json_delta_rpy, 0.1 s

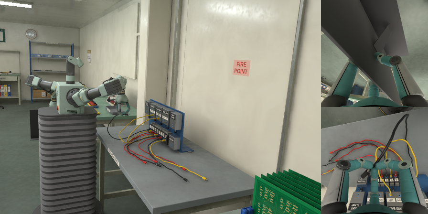R 346 -279 239, 9 -8 -99, 63 78 -1, 5, tips 0 -12 133, 9 6 132, -7 4 133. L -65 677 51, -2 25 -97, 3 -97 -25, 0, tips 0 7 147, 5 -6 146, -4 -6 145. Base. Camera -198 -2078 650, 42 89 -18, 91 -41 6

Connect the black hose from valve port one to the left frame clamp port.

{"right": {"position": {"x": 6.4, "y": 17.9, "z": -12.2}, "rotation": {"roll": -0.1, "pitch": 0.0, "yaw": 3.9}, "grip": 0.00, "thumb": {"thumb_x": 0.0, "thumb_y": 1.2, "thumb_z": -0.5}}, "left": {"grip": 0.40}}
